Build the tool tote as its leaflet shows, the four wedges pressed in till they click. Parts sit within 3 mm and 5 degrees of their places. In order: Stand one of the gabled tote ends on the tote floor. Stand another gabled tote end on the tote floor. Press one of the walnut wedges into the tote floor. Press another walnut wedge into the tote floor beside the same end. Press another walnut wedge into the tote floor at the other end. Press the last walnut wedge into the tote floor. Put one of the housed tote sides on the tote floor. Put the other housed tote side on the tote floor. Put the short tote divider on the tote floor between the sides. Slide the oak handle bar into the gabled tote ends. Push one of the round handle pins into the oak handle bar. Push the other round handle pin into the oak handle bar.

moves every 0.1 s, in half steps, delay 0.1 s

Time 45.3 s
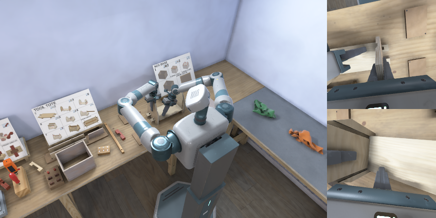C546 R506863581465591477576542549000e610772595 L484846581499600498415499447014e442766509

hold
R500496498 L499492496
R504468499 L499450496
R509432502 L497404497e497444503
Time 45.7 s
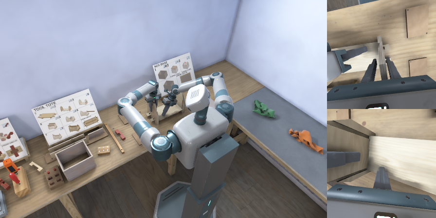C546 R506863581465591477576542549000e610772595 L485846581500600499415500447036e442766509

R511398504e521448503 L497362497e498418500
R511380504500500500530e521438503 L499348494
R508366500e515430503 L498346492
R504356499 L488356484500500500496
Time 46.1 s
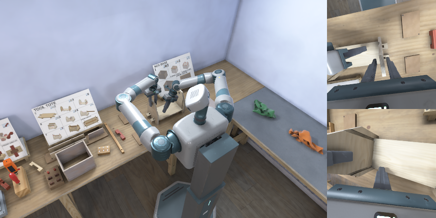C546 R508847582465591477576542549019e614762596 L485825581500600500415500447036e440751508

R502346498 L459388454
R503344497500502498500 L427426420502500502500
R517348502493512497500e521432495 L400464392505498503500e393480399
R533360509484526493500e537438490 L386486378505498503500e385492382
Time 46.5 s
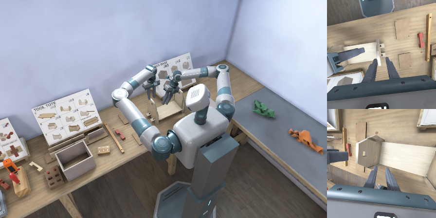C546 R508826583464591477576542549030e616754596 L480808576500600500415500447032e435744503

R553386519473540492500e554454486 L383496373505500503500e392498377
R570418527467552489500 L385502372503500503500e398508367
R577448534462558488500 L385504372503500503500e407508361
R578466536462560486500 L383504375503498503500
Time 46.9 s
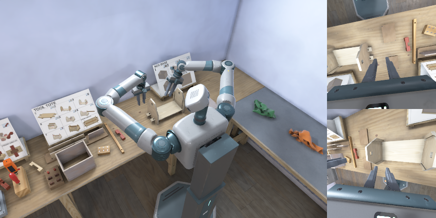C546 R515806585463589473585544528030e625745593 L461807556498600505416501446032e416743482

R577476534462560486500 L383504373503498503500
R577480532462560486500 L381504373505500505500
R577482534462560486500 L383504371505500505500
R577482534464560488500 L383502373505500505500e457514336
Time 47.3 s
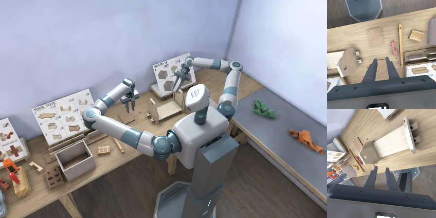C546 R530801592459585467591538483030e641746588 L439807534495600508416500446032e400745450

R578482536464560488500 L385502372503498503500e470510339
R578480536464560486500 L383502375503498503500
R578480536462560486500e557502471 L385502374505498503500
R576480538462560486500e556502469 L383502375505500505500
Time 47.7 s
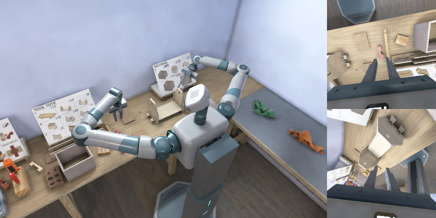C546 R543798598453581465581524446030e652747583 L420808513493599511416500445032e396747422

R576482536462560488500e553504470 L383502375505500505500
R573482535464558488500e549508471 L385502374505500505500
R553486525475542491500e531502481 L386500376505498505500
R530492514 L386500376505498505500
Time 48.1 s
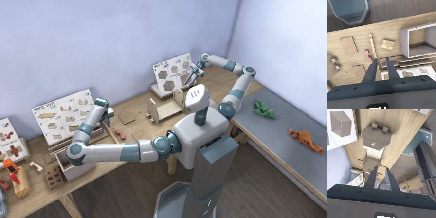C546 R553795604447577465561507421030e660748579 L403808496491599514416501446032e397750402

L384502377505498505500
L381502375505500505500
L383502375505500505500
L385500374505500505500
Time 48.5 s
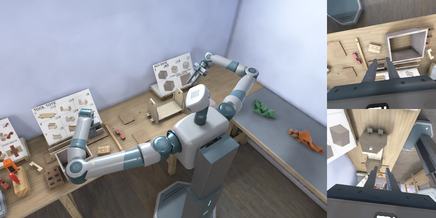C546 R557795606445576466553501415030e662748577 L384809476489598517417501445032e403753380

L385500374505498505500
L385500374505498505500
L383500375506498507500
L384502377
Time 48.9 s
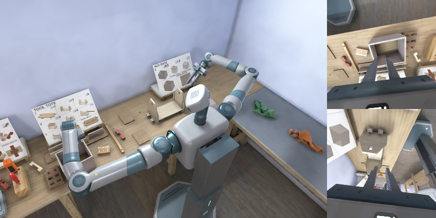C546 R557795606445577466553501415030e662748577 L365809456488597521417501445032e411755366

L386506376506498507500
L389514380
Re497500505 L401540391506498507500e513510483
L418568412
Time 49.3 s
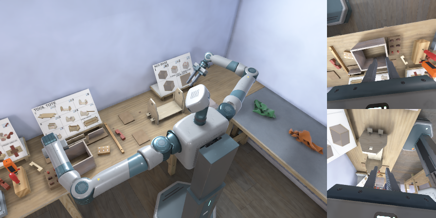C546 R557795606445577466553501415030e662748577 L345810435485596524417501445032e415756359

L446600441505498505500
L468620466503498505500
L486632485
L497636497503500503500
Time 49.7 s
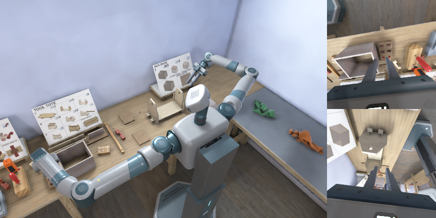C546 R557795606445577466553501415030e662748577 L334824423483595526417501444032e416757358

L502636502503500503500
L504632501
L504606501
L504574501
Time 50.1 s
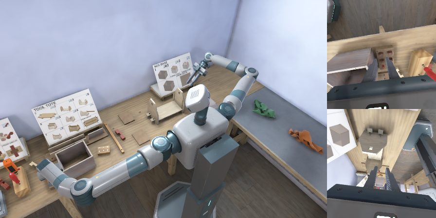C546 R557795606445577466553501415030e662748577 L333847423482594528417500444032e414758360

L502538500
L504516499
hold
hold
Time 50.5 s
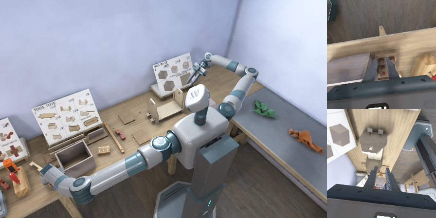C546 R557795606445577466553501415030e662748577 L333857423481594528417500444032e413759363

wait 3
R504500499 L502498502
R506500501 L505498503
hold
hold
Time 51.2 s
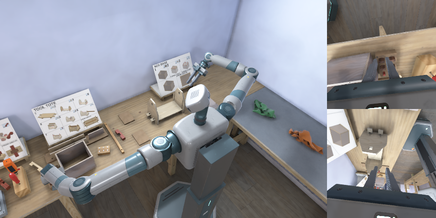C546 R557795606445577466553501415030e662748577 L333857423481594528417500444032e412759363

L502496500
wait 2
L499502504
L494506510
L494514510
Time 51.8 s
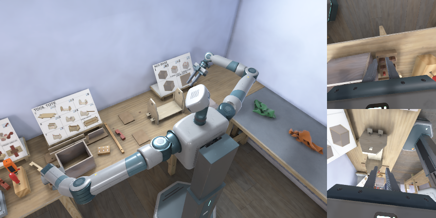C546 R557795606445577466553501415030e662748577 L333857424481594528417500444032e412759364

L494518508
L497522503
L500524502
L502520500
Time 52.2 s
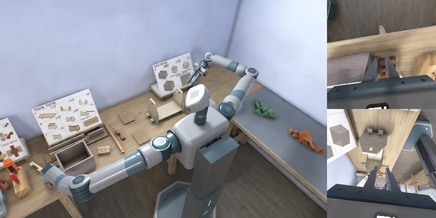C546 R557795606445577466553501415030e662748577 L332860425481594528417500444032e411760366

R504498499 L502514498
L502508498
L502502500500500502468
hold
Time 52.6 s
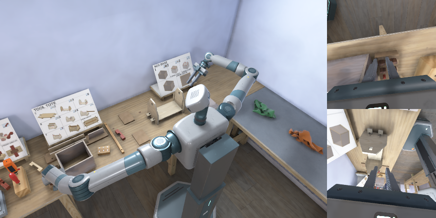C546 R557795606445577466553501415030e662748577 L332863425481594528417500444032e410761367

L502498500
hold
L502494500
L502476500
L502456500
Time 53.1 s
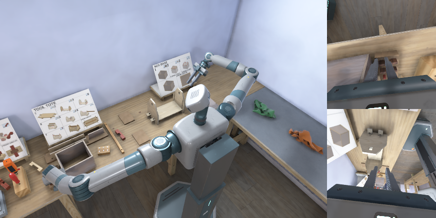C546 R557795606445577466553501415030e662748577 L332863425481594528417500444025e410761367

L503440497
L504428499
L504402499500508498500
L504372499498516498500
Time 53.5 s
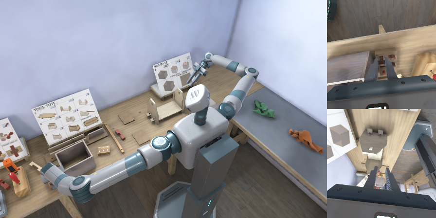C546 R557795606445577466553501415030e662748577 L332855425480594528417499444025e412759364

L507348503496522499500
L514340509494526499500
L534352531496530499500
L556374559496534499500
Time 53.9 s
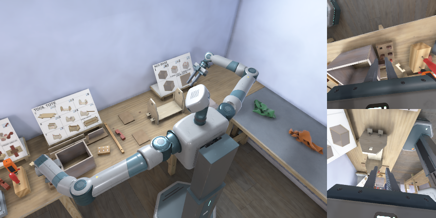C546 R557795606445577466553501415030e662748577 L333833426484595528412499453025e414757360

L582414588498534498500
L599450609498534498500
L607478621500532498500
L610492625500532498500
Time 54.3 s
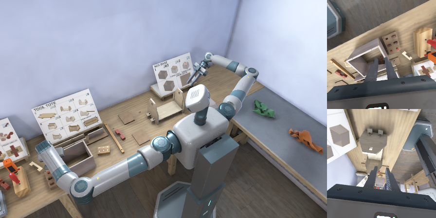C546 R557795606445577466553501415030e662748577 L344817438489595529405498470025e414756361

L611498627502532498500
L613498626502532498500
L613498626502530498500
L612498624502530498500
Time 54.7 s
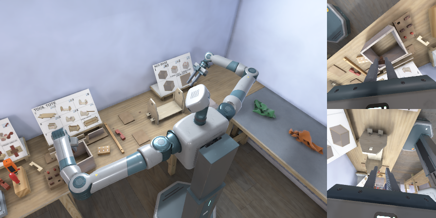C546 R557795606445577466553501415030e662748577 L361816458494595530401498487025e410756366

L610498625502530498500
Re496500501 L610498623502532498500e461484583
L610498623502532498500e464478592
L610496625502530500500e463474601
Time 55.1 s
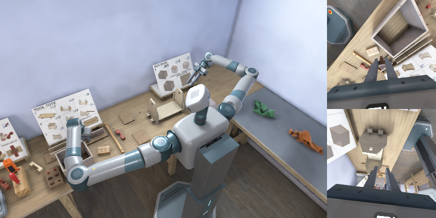C546 R557795606445577466553501415030e662748577 L379816479501595530400499504025e405756377

L612498624502530500500
L612496624502530500500
L610496623502532498500
L610498623502532498500
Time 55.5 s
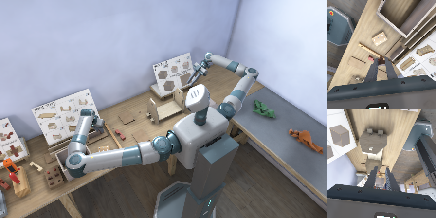C546 R557795606445577466553501415030e662748577 L399816502507595530403499523025e398752399

L609498621502530498500e484488637
L609498621502530500500
L609496621502530500500
L610496623502530500500
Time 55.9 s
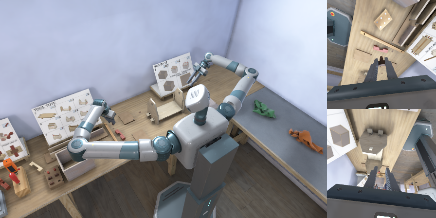C546 R557795606445577466553501415030e662749577 L415816520512595529408500538025e396751416

L610498623502530500500e517494656
Re495492503 L607498621502530500500
L607498621502530500500
L607496621502530500500
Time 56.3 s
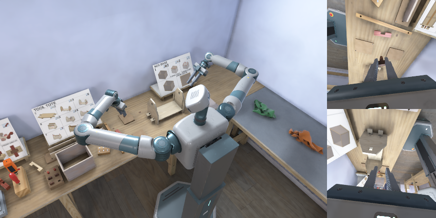C546 R558795606445577466553501415030e662748577 L435816543518595526417500556025e399749447

L609500619502530500500
L607500619502530500500
L607502619502530500500
L604512616504530499500e579518640
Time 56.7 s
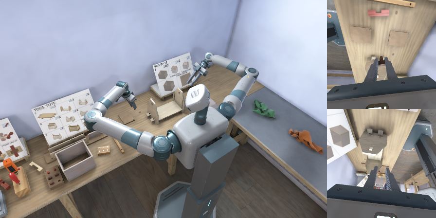C546 R558795606445577466553501415030e662748577 L450816561522595523426501568025e406750466

L595536604504528499500e576530620
L579566587504526499500e570542599
L556598557504520499500
L534618533506516499500
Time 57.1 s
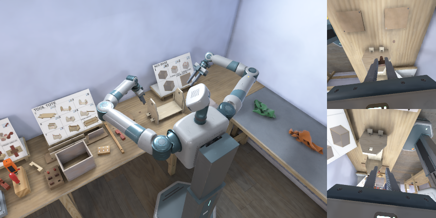C546 R558795606445577466553501415030e662747577 L467821579526595519439501579025e418754486

L520622516506512499500
L514616509504508499500
L516602507e524560517
L518586508
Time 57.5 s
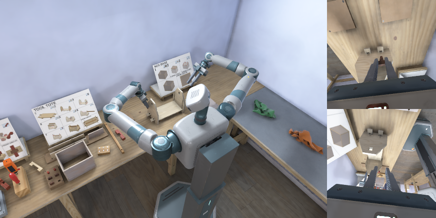C546 R558795606445577466553501415030e662748577 L472840584529594518446500584025e423766492

L514564507
L512544506
L504524501
L502510498
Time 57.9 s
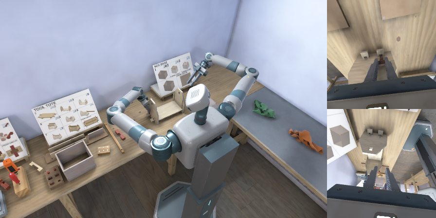C546 R558795606445577466553501415030e662748577 L475853586528594518446500584025e427774495

hold
hold
hold
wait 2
L497496497
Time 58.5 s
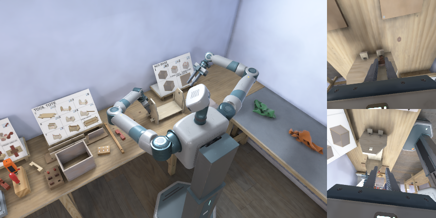C546 R558795606445577466553501415030e662748577 L475854586528594519446500584025e427774494

L497496495
hold
L499498494
hold
hold
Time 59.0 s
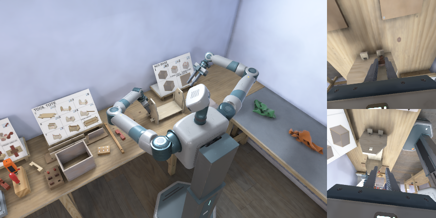C546 R558795606445577466553501415030e662748577 L474854586528594519446500584025e427774494

L502500498
L503502497
L505504497
L505506497
L505506497
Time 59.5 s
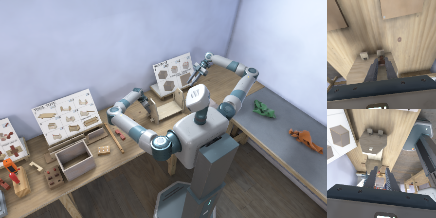C546 R558795606445577466553501415030e662748577 L475855586528594519446500584025e427774494

L503508497
L502508498
L500510498
L500508498
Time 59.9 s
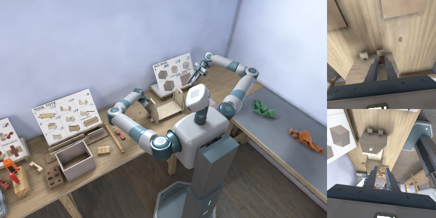C546 R558795606445577466553501415030e662748577 L476857586528594519446500584025e427776495

L499508496
hold
L501502496
hold
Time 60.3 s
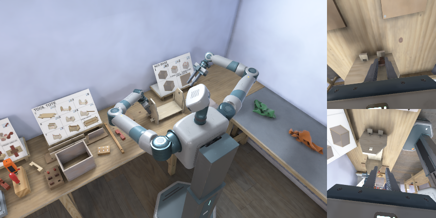C546 R558795606445577466553501415030e662748577 L475858586528594519446500584025e428776495

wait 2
L500504498
L500512498
L500516498
L499518496
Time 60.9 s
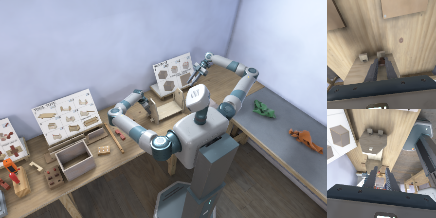C546 R558795606445577466553501415030e662748577 L476860586528594518446500584025e428778495

L499516496
L499518496
L500516498
L500514498
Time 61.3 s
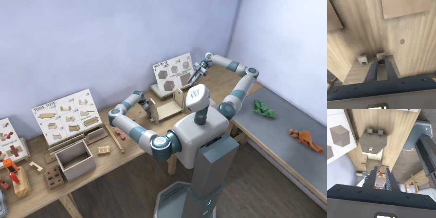C546 R558795606445577466553501415030e662748577 L476863586528594519446500584025e428780495

L500514498
L499518496
hold
hold
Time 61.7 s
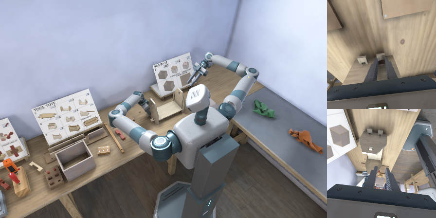C546 R558795606445577466553501415030e662748577 L475863586529594519446499584025e429780495

L499510496
L501502496
L501496496
L501490496e501488504
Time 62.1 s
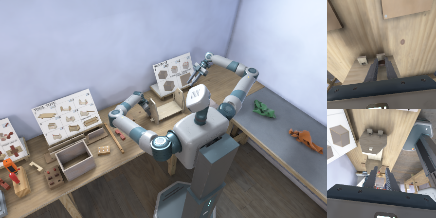C546 R558795606445577466553501415030e662748577 L475863586529594519446500584025e429780495

hold
R501496494500500500500
R501496494
L500492498
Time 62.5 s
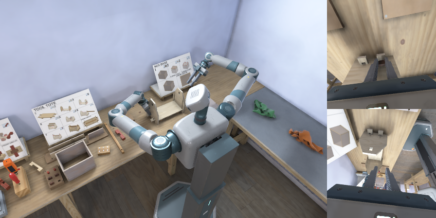C546 R558795606445577466553501415030e662748577 L476863586528594518446500584025e428779495

hold
hold
L500498498
L499502496502502500510
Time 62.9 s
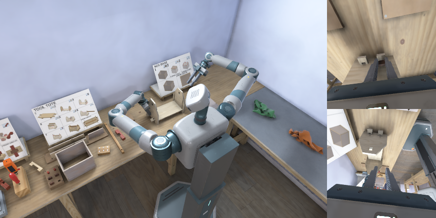C546 R558795606445576466553500415030e662748577 L476862586528594518446500584025e428778495

L499504496502500500509
hold
hold
L499496496
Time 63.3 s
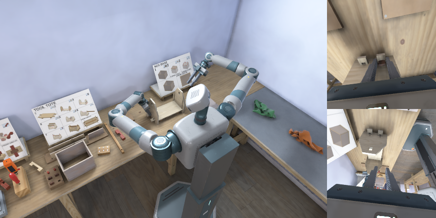C546 R558795606445577466553501415030e662748577 L476863586528594519446499584034e428779495

L494478493
L487454489
L482430486500498500500
L480412484498494500497
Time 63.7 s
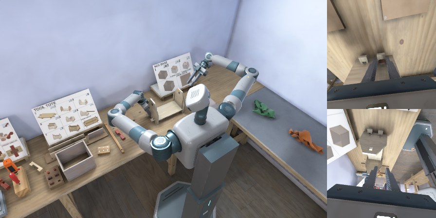C546 R558795606445576466553500415030e662748577 L474859585528594519446499584034e427778494

L482388484496482501500e477430489
L479372478494470501500e474416485
L456382452494462501500e456414461
L429410422494460501500
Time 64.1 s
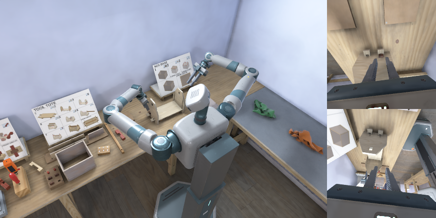C546 R558795606445576466553500415030e662748577 L471841583525595520437500578031e423767491

L404448395496464501500
L393474381498468500500
L390490375498472500500e428488371
L390496375498474500500e434490363
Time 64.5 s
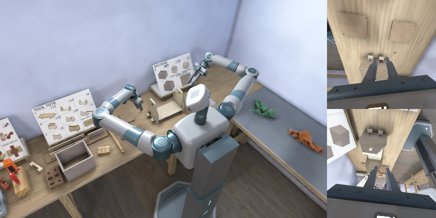C546 R558795606445576466553501415030e662748577 L456832567520595524422500563031e411758476

L392498375498474500500e444494363
L392502375500474500500e452498359
L392502375500474500500
L390500375500474500500
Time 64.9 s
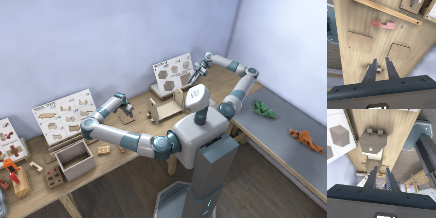C546 R558795606445576466553500415030e662748577 L438832547515595527414500551031e400757452

L390500375498474500500
L390500377498474500500e485498362
L392500377498474500500e496498364
L392500377500474500500e502498364
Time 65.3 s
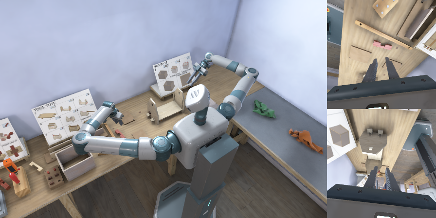C546 R558795606445576466553501415030e662748577 L420832527511595528407500537031e396757428

L392498377500474500500e509500369
L392500375500474500500
L390498375500474500500
L390500375498472500500
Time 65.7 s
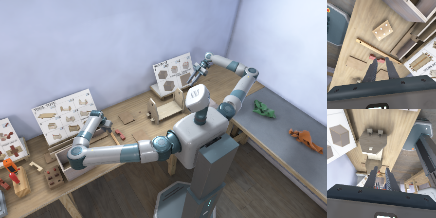C546 R558795606445576466553501415030e662748577 L402832507507595530403500523031e397757405

L390498377498472500500
L392500377498472502500
L392498377500474502500
L392498377500474502500
